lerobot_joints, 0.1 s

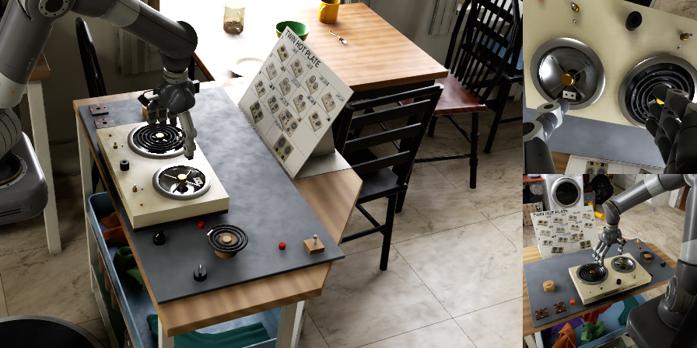R joints 41 21 52 116 -37 61 -91, 518 33 1016, 1 1 -100, -11 99 1, 124, tips 0 -75 176, 30 72 178, 0 72 178, -30 72 178. Torso joints 763. Base. Camera -41 -1405 2050, 40 70 -59, 89 -45 8
{"j1.pos": 41.0, "j2.pos": 20.9, "j3.pos": 52.0, "j4.pos": 116.2, "j5.pos": -36.9, "j6.pos": 60.9, "j7.pos": -90.6, "grip.pos": 81, "thumb_x.pos": 0.0, "thumb_y.pos": -74.6, "thumb_z.pos": 175.6, "index_x.pos": 30.3, "index_y.pos": 71.8, "index_z.pos": 178.0, "middle_x.pos": 0.0, "middle_y.pos": 72.3, "middle_z.pos": 178.5, "ring_x.pos": -30.3, "ring_y.pos": 71.6, "ring_z.pos": 178.2, "t1.pos": 763.4, "forward.pos": 0.0, "left.pos": 0.0, "turn_left.pos": 0.0}

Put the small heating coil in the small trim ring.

{"j1.pos": 46.2, "j2.pos": 20.6, "j3.pos": 50.7, "j4.pos": 115.6, "j5.pos": -36.5, "j6.pos": 61.4, "j7.pos": -97.6, "grip.pos": 81, "thumb_x.pos": 0.0, "thumb_y.pos": -74.0, "thumb_z.pos": 175.8, "index_x.pos": 30.3, "index_y.pos": 72.2, "index_z.pos": 177.9, "middle_x.pos": 0.0, "middle_y.pos": 72.4, "middle_z.pos": 178.4, "ring_x.pos": -30.3, "ring_y.pos": 72.0, "ring_z.pos": 178.1, "t1.pos": 763.5, "forward.pos": 0.0, "left.pos": 0.0, "turn_left.pos": 0.0}
